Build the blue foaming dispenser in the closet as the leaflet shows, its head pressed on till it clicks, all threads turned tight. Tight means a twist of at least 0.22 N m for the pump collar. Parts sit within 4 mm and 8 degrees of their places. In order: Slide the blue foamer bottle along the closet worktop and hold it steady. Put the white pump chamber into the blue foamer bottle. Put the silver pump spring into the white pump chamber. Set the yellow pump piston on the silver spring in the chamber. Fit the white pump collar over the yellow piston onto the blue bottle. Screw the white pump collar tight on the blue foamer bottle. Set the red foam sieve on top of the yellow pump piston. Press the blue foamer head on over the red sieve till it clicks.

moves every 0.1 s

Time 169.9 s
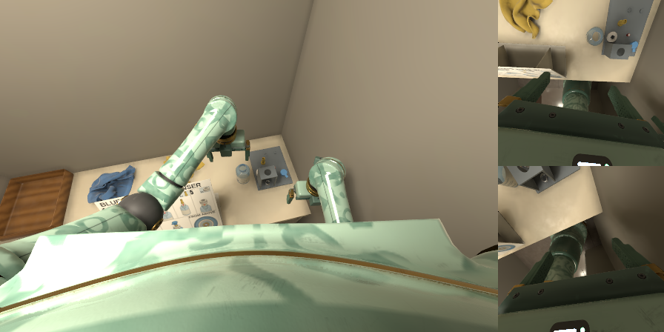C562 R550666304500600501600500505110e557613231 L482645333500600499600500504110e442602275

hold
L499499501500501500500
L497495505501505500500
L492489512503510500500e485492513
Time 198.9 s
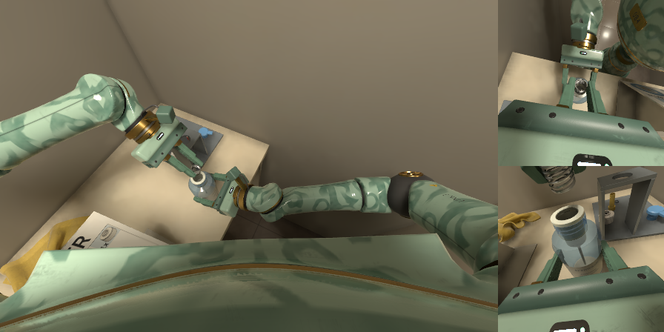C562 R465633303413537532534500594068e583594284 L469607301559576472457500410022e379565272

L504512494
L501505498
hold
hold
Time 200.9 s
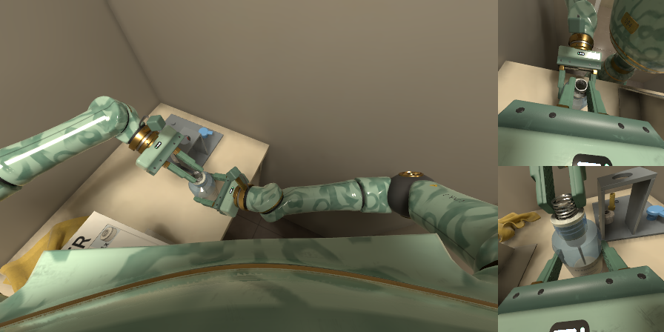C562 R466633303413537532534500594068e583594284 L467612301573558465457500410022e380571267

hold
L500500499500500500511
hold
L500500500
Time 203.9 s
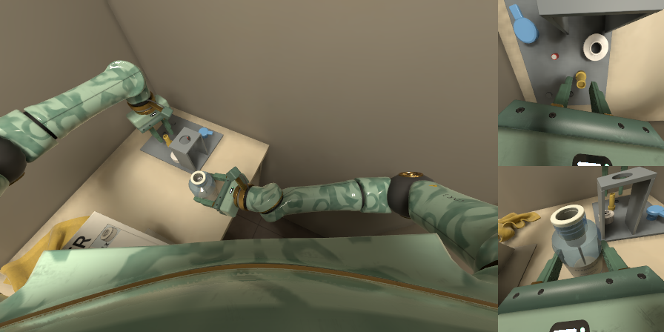C562 R466633303413537532534500594068e583594284 L428634348505600495435500424033e394567286

L500506499
hold
hold
hold
hold
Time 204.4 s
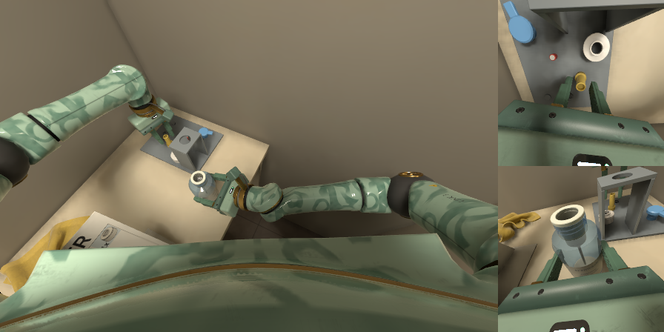C562 R466633303413537532534500594068e583594284 L428636348505600495435500424033e394568286

L500499500500500500480
hold
hold
hold
L501498499
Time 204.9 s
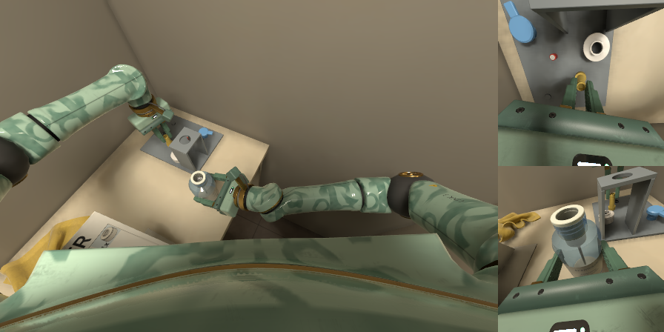C562 R466633303413537532534500594068e583594284 L428636348505600495435500424016e394568286

L502488497500500500496
L504475494501499501500
L510462487502499503500
L515453479502500504500
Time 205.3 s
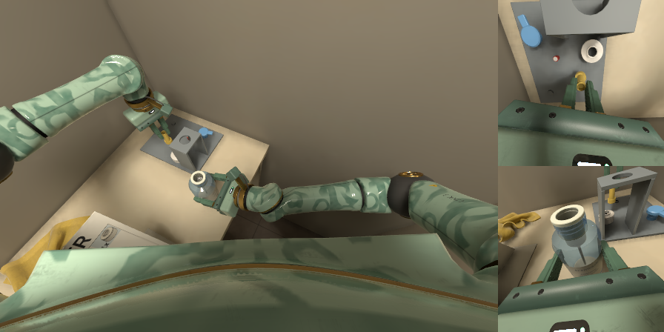C562 R466633303413537532534500594068e583594284 L431626345503600498436500423016e391564285

L517447475503499506500
L519446472503498507500
L526453466503498506500
L534463461502498504500
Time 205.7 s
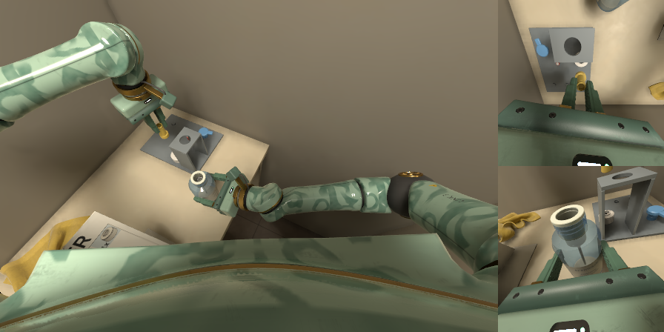C562 R465633303413537532534500594068e583594284 L440604333494600504437499422016e386552286

L540476458501498502500
L545486456500498501500
L547495455499498501500
L547502455499498501500
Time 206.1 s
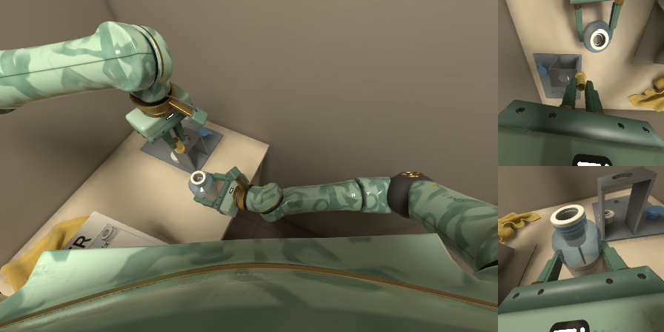C562 R465633303413537532534500594068e583594284 L459597314491599505440499420016e393544294

L542507459500498500500
L535509466
L523510477501499500500
L511510488
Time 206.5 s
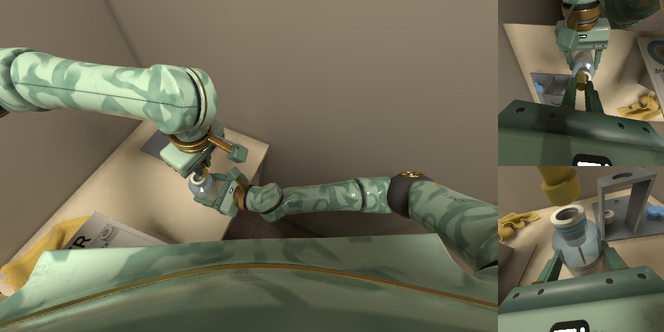C562 R465633303413537532534500594068e583594284 L473600300490599507442499419016e407543302

L504506495
L501502499500500499500
hold
hold
